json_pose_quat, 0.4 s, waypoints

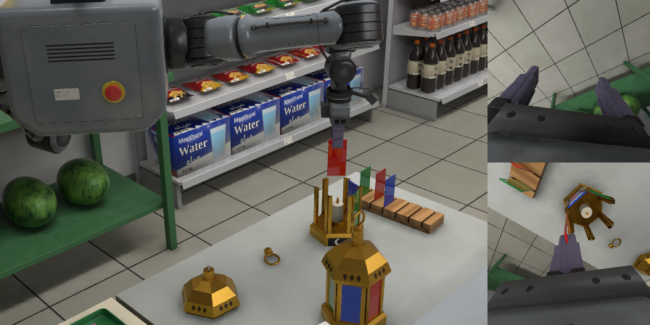R 212 -591 252, 0 0 -100, -100 9 0, 2. L 535 -2 199, 0 0 -100, 0 100 0, 94. Base. Camera -1435 -239 998, 90 -5 -43, -7 -100 -3
{"right": {"position": [0.212, -0.591, 0.252], "rotation": [0.001, -0.675, 0.738, 0.001], "gripper": 0.002}, "left": {"position": [0.535, -0.002, 0.199], "rotation": [0.000, 0.000, -1.000, 0.000], "gripper": 0.094}, "base": [0.000, 0.000, 0.000]}

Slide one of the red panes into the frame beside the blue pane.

{"right": {"position": [0.212, -0.590, 0.199], "gripper": 0.000}}
